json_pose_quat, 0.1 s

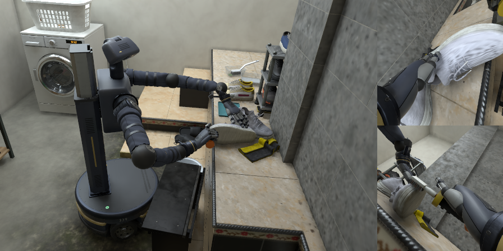R 503 -331 761, 94 4 -35, 33 16 93, 0, tips 65 96 78, 21 42 88, 5 38 83, -11 38 77, -29 42 68. L 658 -170 721, 0 -16 -99, -38 91 -15, 30, tips 55 -104 75, 27 -144 97, 4 -153 102, -18 -145 98, -40 -123 85. Base. Camera -44 -1403 1564, 29 80 -53, 95 -30 6
{"right": {"position": [0.503, -0.331, 0.761], "rotation": [0.424, 0.522, 0.633, 0.384], "gripper": 0.000, "thumb": [0.065, 0.096, 0.078], "index": [0.021, 0.042, 0.088], "middle": [0.005, 0.038, 0.083], "ring": [-0.011, 0.038, 0.077], "little": [-0.029, 0.042, 0.068]}, "left": {"position": [0.658, -0.170, 0.721], "rotation": [0.016, 0.195, -0.977, 0.079], "gripper": 0.030, "thumb": [0.055, -0.104, 0.075], "index": [0.027, -0.144, 0.097], "middle": [0.004, -0.153, 0.102], "ring": [-0.018, -0.145, 0.098], "little": [-0.040, -0.123, 0.085]}, "base": [0.000, 0.000, 0.000]}

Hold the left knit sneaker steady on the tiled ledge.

{"right": {"position": [0.497, -0.329, 0.751], "rotation": [0.459, 0.497, 0.615, 0.405], "thumb": [0.064, 0.095, 0.080], "index": [0.022, 0.041, 0.082], "middle": [0.005, 0.039, 0.075], "ring": [-0.011, 0.037, 0.071], "little": [-0.029, 0.042, 0.067]}, "left": {"position": [0.657, -0.167, 0.713], "rotation": [0.020, 0.195, -0.979, 0.057], "gripper": 0.014, "thumb": [0.056, -0.104, 0.075], "index": [0.026, -0.130, 0.109], "middle": [0.004, -0.152, 0.103]}}
